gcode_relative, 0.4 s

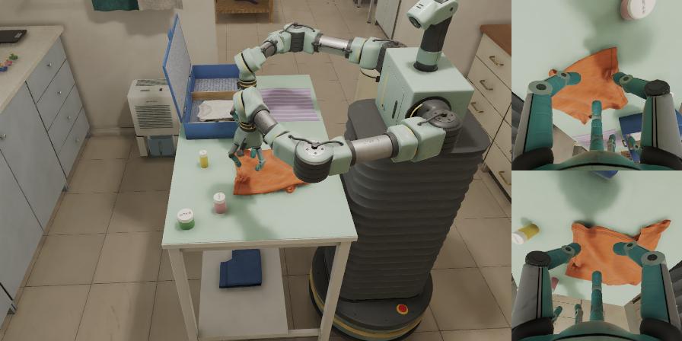R 551 -157 984, 0 8 -100, -98 18 2, 55, tips 0 -35 147, 31 18 147, -31 18 147. L 555 61 985, 0 -7 -100, 98 19 -1, 55, tips 0 36 146, 31 -18 146, -30 -18 147. Base. Camera 573 1094 1855, -3 -75 -66, -100 4 -1

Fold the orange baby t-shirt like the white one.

T1 G91 G1 X1.0 Y0.4 Z0.3 A0.0 B0.0 C0.0 S55.9
T2 G91 G1 X0.2 Y0.2 Z0.1 A0.0 B0.0 C0.0 S54.6
